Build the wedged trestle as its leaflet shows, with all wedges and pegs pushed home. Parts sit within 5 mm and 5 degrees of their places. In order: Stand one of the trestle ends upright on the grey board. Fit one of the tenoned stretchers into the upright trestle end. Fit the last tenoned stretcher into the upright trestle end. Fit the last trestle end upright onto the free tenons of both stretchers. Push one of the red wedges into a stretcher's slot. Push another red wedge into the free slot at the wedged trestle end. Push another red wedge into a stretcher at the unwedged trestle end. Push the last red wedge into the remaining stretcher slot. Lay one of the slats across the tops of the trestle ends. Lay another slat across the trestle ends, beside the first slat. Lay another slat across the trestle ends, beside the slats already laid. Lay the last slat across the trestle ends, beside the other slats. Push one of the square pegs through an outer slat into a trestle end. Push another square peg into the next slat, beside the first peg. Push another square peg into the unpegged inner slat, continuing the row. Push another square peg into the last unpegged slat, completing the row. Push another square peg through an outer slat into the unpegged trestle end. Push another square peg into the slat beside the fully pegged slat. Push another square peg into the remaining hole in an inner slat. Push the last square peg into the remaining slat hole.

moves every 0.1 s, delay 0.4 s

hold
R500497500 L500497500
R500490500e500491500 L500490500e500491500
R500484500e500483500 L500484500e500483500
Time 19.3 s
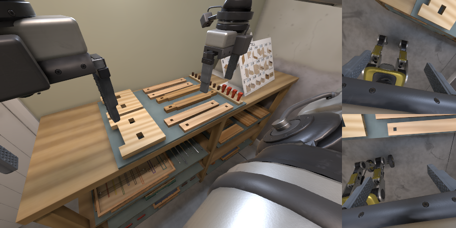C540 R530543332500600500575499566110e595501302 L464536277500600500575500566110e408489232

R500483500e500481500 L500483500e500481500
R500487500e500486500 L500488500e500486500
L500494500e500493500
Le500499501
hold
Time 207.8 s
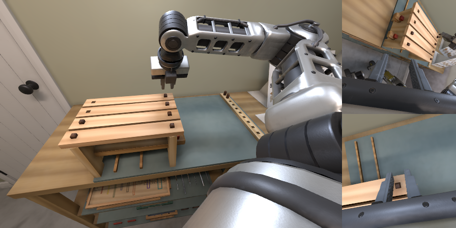C540 R496560360492586550599501514023e570520332 L403536277543572555575438523044e381527182

R545512529
R544513529501499500500
R544514529
R545515529e511512485
R544515529e508512489 Le500497499
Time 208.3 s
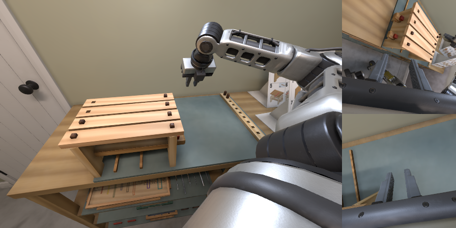C540 R524566378492586550599501514023e591533318 L403536277542572555575438523044e381527182

R544515529
R544516528
R544519527500501499500
R543519528
R542519528501500499500
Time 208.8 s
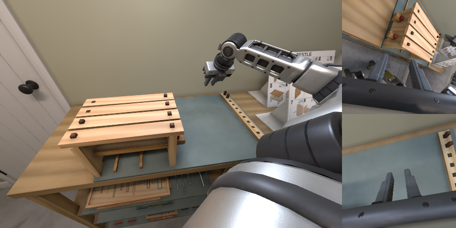C540 R548575394491586550599501515023e597539311 L403536277542572555575438523044e381526181

R542522527
R540525527
R535531524
R529534519
R517524511
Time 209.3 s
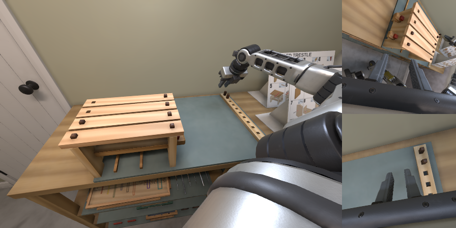C540 R572586409492586550599500515023e596537312 L403536277542572555575438523044e381526181

R505510504
hold
hold
hold
hold
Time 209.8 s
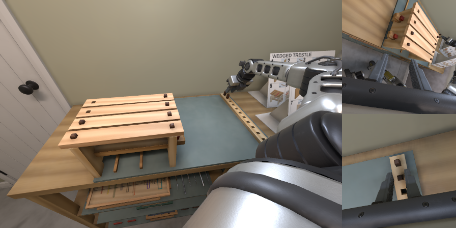C540 R584599417492586550599500515023e590535319 L403536277542572555575438523044e381526181

R499506500
R499512500
R500511500
R500506500
hold
hold
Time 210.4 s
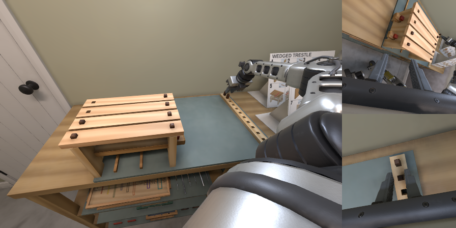C540 R584601417492586550599500515023e589535320 L403536277542572555575438523044e381526181

R500500501500500500477
hold
hold
hold
R500498499
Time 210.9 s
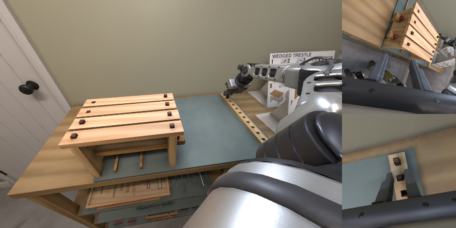C540 R584603417492586550599500515023e589535321 L403536277542572555575438523044e381526181

R500486499
R498472499
R487464493
R476461487499500500500
R467465482
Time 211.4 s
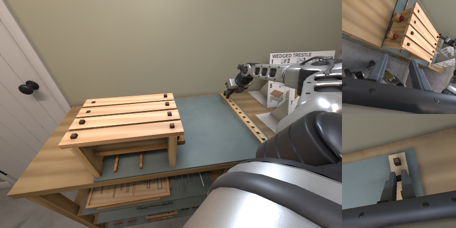C540 R584600417492586550599500515011e590535320 L403536277542572555575438523044e381526181

R461471479
R458476478
R456479477
R455482476
R455483475
